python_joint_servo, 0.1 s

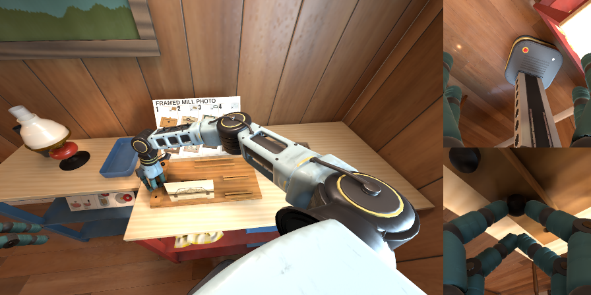R joints 80 11 -99 60 100 -69 -153, 535 -2 61, -8 23 -97, -95 -32 0, 13, tips 19 -15 130, 19 14 130, -19 5 130, -19 -5 130. L joints 106 73 -91 122 -79 99 -22, 393 280 267, 0 0 -100, 32 -95 0, 112, tips 19 66 131, 19 -66 131, -19 -66 131, -19 66 131. Torso joints 757. Base. Head -36 46. Camera 119 -46 618, 55 -41 -73, -59 -81 0
right.servo_j([1.392, 0.192, -1.724, 1.042, 1.739, -1.201, -2.670])
right.gripper.move(0.013)
right.move_thumb(0.019, -0.015, 0.130)
right.move_index(0.019, 0.014, 0.130)
right.move_middle(-0.019, 0.005, 0.130)
right.move_ring(-0.019, -0.005, 0.130)
left.servo_j([1.846, 1.268, -1.592, 2.122, -1.374, 1.731, -0.378])
left.gripper.move(0.112)
left.move_thumb(0.019, 0.066, 0.131)
left.move_index(0.019, -0.066, 0.131)
left.move_middle(-0.019, -0.066, 0.131)
left.move_ring(-0.019, 0.066, 0.131)
torso.move(0.757)
base.move(0.000, 0.000, 0.000)
head.move(-0.633, 0.810)

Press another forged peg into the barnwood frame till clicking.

right.servo_j([1.437, 0.220, -1.699, 1.097, 1.749, -1.245, -2.640])
right.gripper.move(0.000)
right.move_thumb(0.019, -0.008, 0.127)
right.move_index(0.019, 0.003, 0.126)
right.move_middle(-0.019, -0.006, 0.124)
right.move_ring(-0.019, 0.006, 0.124)
left.servo_j([1.847, 1.269, -1.592, 2.125, -1.374, 1.732, -0.377])
